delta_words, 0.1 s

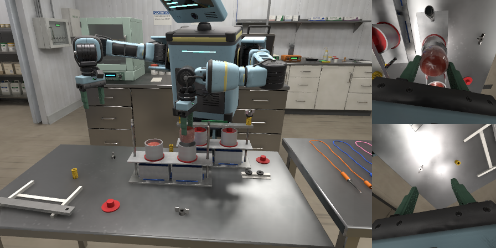R -389 281 998, 0 100 0, -51 0 -86, 71. L 4 356 894, 1 100 0, -35 0 -94, 57. Base. Camera 587, 0 35 94, 100 0 0

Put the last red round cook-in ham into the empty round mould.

R right 0 L down 1 tipaway 0 close 2 B500500500
